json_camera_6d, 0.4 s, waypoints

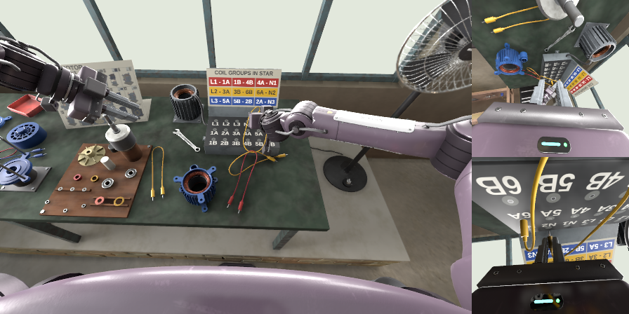R 88 -150 721, -11 -33 94, -99 4 -10, 8. L -269 -117 510, 62 21 76, -7 -95 32, 24. Base. Head 2 55. Camera 589, 0 -58 -82
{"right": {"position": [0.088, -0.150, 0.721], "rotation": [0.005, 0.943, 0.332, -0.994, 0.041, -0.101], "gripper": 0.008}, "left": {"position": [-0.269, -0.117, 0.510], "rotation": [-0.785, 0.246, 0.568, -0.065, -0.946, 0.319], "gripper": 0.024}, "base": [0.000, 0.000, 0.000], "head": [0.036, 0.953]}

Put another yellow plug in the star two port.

{"right": {"position": [0.088, -0.149, 0.723], "rotation": [0.005, 0.945, 0.328, -0.994, 0.040, -0.099], "gripper": 0.000}, "left": {"position": [-0.269, -0.117, 0.510], "rotation": [-0.786, 0.251, 0.565, -0.070, -0.944, 0.322], "gripper": 0.024}, "base": [0.000, 0.000, 0.000], "head": [0.050, 0.948]}
